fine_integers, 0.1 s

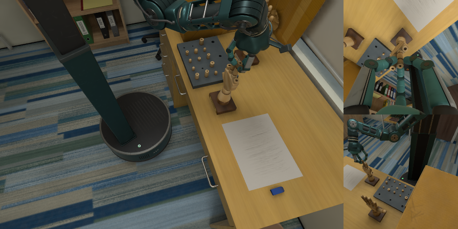R 307 -471 1022, 3 8 -100, -99 12 -2, 18, tips 0 -18 152, 14 8 153, -15 9 152. Base. Camera -136 -719 1512, 26 41 -87, 81 -59 -3
30664,-47132,102243,-20318,22926,559,1795,0,-1809,15223,1374,793,15285,-1548,894,15239,0,0,0

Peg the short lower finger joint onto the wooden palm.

30665,-47151,103129,-20318,22928,547,3292,0,-2491,15220,2161,1228,15289,-2150,1237,15241,23,1,6
